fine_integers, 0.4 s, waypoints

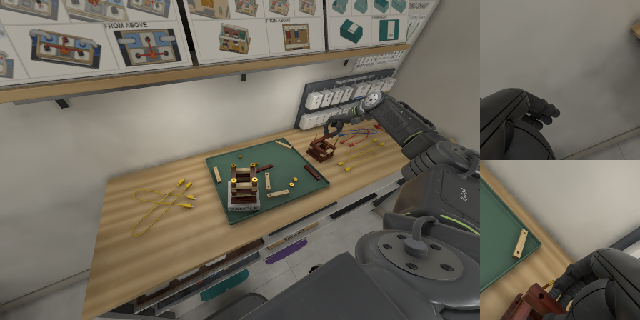R 492 -644 153, 0 1 -100, 99 10 1, 11, tips 12 28 104, 19 52 105, 5 52 105, -8 35 47, -18 35 42. L 401 519 204, 0 0 -100, -97 -26 0, 81, tips 13 10 103, 18 -89 104, 3 -90 105, -11 -90 102, -24 -88 86. Base. Head -25 44. Camera 126 -35 562, 65 -30 -69, -42 -91 0
49158,-64374,15271,-21027,-23330,-120,1096,1229,2809,10401,1935,5178,10470,528,5152,10496,-807,3524,4687,-1827,3496,4249,40135,51877,20395,-24882,19142,-5,8060,1270,1035,10330,1772,-8905,10425,334,-8954,10525,-1053,-9012,10209,-2364,-8788,8573,0,0,0,-4355,7665

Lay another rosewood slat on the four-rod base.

48480,-66392,15366,-20959,-23419,55,0,1450,4451,9766,1856,4396,10246,490,4352,10138,-817,3495,4715,-1802,3498,4246,40131,51899,20386,-24896,19149,-16,8060,1265,1035,10330,1775,-8905,10425,334,-8954,10525,-1056,-9012,10210,-2366,-8788,8574,-4,-18,-4,-4349,7665
